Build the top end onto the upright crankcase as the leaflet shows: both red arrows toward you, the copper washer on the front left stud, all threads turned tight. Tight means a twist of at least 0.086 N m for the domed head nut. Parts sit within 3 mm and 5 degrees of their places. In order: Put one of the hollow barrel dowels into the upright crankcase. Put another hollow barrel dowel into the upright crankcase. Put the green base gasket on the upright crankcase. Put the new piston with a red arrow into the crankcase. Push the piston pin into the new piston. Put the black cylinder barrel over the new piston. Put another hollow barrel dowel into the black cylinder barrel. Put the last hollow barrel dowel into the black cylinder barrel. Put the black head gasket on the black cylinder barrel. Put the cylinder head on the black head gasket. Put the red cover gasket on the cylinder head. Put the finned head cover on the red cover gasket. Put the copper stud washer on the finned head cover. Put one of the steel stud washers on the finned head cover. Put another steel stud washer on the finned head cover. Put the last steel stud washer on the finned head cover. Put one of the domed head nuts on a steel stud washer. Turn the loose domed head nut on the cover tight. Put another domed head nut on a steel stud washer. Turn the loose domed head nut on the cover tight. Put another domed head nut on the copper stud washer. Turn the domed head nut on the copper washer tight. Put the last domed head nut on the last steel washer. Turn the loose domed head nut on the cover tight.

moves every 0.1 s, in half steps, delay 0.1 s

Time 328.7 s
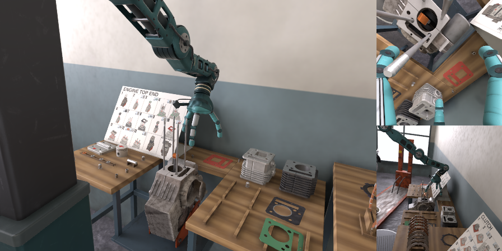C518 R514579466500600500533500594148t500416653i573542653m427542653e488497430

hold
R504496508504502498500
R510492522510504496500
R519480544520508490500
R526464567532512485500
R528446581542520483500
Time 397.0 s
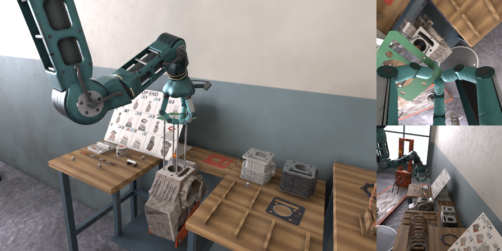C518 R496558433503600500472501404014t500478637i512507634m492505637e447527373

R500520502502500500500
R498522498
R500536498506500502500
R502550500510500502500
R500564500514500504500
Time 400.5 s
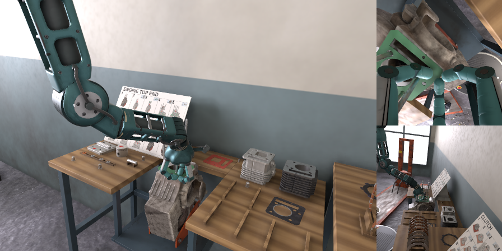C518 R496610435497599517472515405013t500479637i512507634m492505637e447528370

R500502500
R500502502
hold
hold
R500502500t500505498i499500500
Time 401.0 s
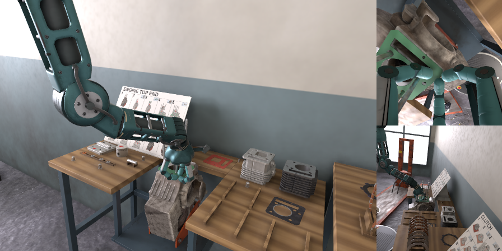C518 R496610435497599517472515405013t500479637i512507634m492505637e447528371

Rt500503499i502501501m501499498
Rt500499499i506504502m493504499
Rt500496500i509505502m487507500
Rt500495500i509505502m487508500
Ri508505503m491505501
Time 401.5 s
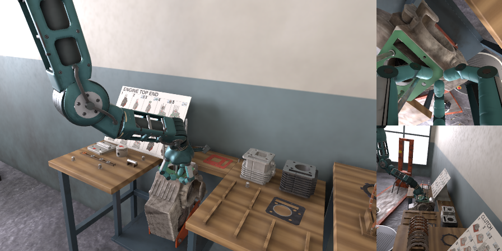C518 R496610435497599517472515405021t500478636i516509635m486508636e447528371

Rm496502500
Ri502501501
Rt500501500i499499499
Rt500501500
hold
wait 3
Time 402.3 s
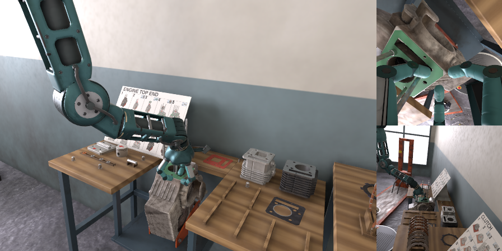C518 R496611435497599517472515405034t500475637i522513636m478513636e447528371

R500494500
R502488500
R502474496
R502462490
R503450478
R505446468
